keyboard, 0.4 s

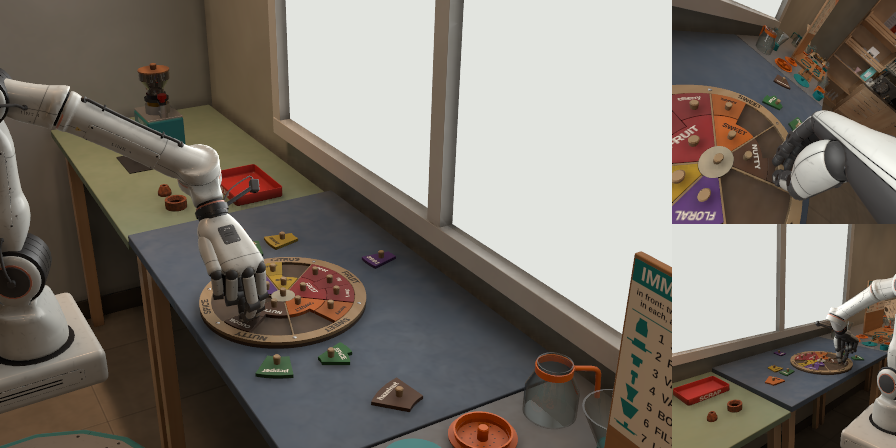R -189 879 1448, 0 100 0, 53 0 -85, 4, tips 21 54 176, 34 79 178, 9 79 178, -14 60 82, -31 59 74. Base. Camera 1696, -1 43 90, 100 1 0

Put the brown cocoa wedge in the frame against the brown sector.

> f1 w1 z2 thumb -1 -7 2 index 1 4 1 middle 0 4 1
